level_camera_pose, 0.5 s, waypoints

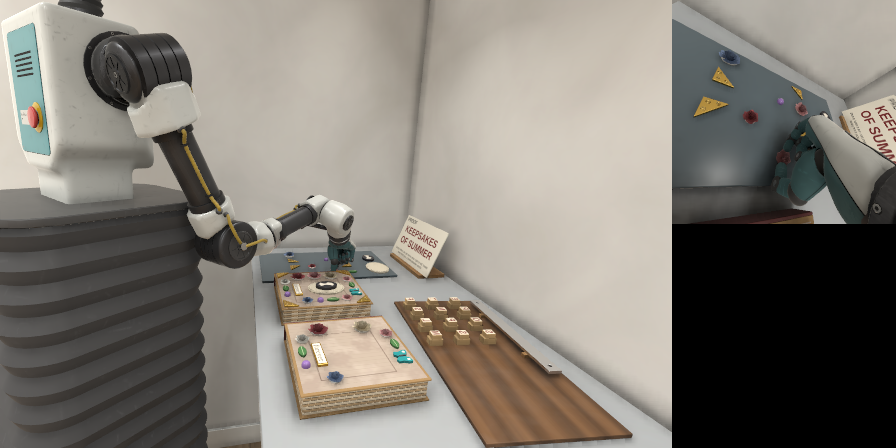R 18 389 1012, 0 100 0, 16 0 99, 9, tips 18 29 107, 18 62 108, 6 44 64, -10 41 57, -22 41 52. Base. Camera 398, 1 23 97, 100 -5 0
R505597503500600500516500599009t500500500i500500500m500500500r500500500l500500500 B500500500

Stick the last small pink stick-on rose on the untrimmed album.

R507585501500600500509500600000t500505498i500494497m500501499r499501499
